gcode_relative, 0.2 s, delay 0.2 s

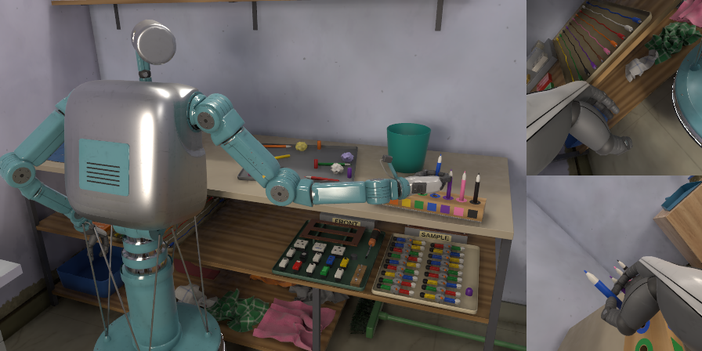R 340 -866 877, 97 -26 -3, -26 -97 0, 0, tips 19 35 106, 19 55 108, 6 45 63. L 111 323 478, -26 0 -97, -97 0 26, 46, tips 15 -16 124, 21 -77 125, 4 -77 125. Base. Camera -1123 -945 1456, 84 38 -38, 40 -92 -4

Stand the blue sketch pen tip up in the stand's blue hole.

T1 G91 G1 X0.0 Y-0.1 Z-2.6 A0.0 B0.0 C0.0 S0.5
